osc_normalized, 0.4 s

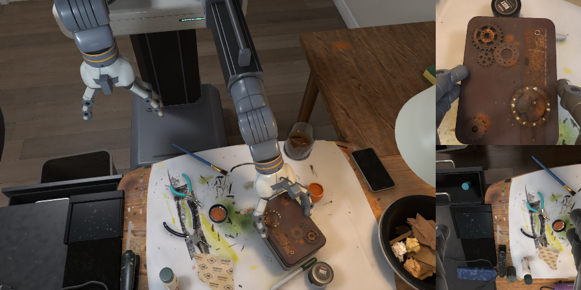R 585 -54 273, 0 0 -100, 0 100 0, 126, tips 0 -75 146, 12 74 147, -12 74 147. L 792 271 83, 49 24 -84, 39 -92 -4, 99, tips 0 61 146, 12 -51 147, -12 -59 147. Camera 1054 93 806, -56 6 -83, 13 99 -1

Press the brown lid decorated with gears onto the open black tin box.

[0.000, 0.000, 0.000, 0.000, 0.000, 0.000, -1.00, 0.000, 0.000, 0.000, 0.000, 0.000, 0.000, 0.000, 0.000, 0.000, 0.001, 0.003, -0.017, 0.005, -0.005, 0.002, -0.33, 0.000, 0.000, 0.000, 0.000, 0.000, 0.000, 0.000, 0.000, 0.000]
